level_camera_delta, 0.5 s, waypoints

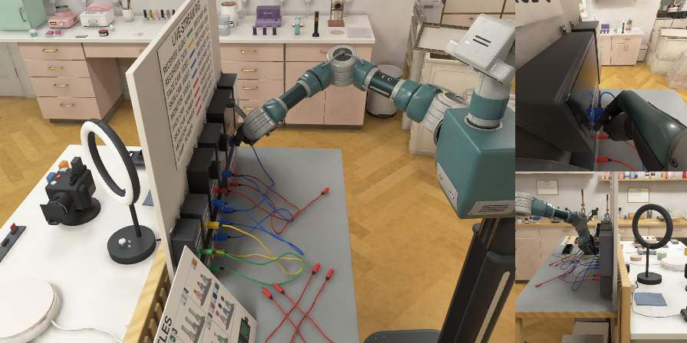R -107 791 1266, -59 79 15, 33 7 94, 0, tips 5 58 114, 20 36 117, 6 49 64, -10 44 54, -23 43 49. Base. Camera 972, -2 58 81, 100 3 0

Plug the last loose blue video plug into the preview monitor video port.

R500502499500499501500t510474509i496525507m500494507r500498506l502497506 B500500501
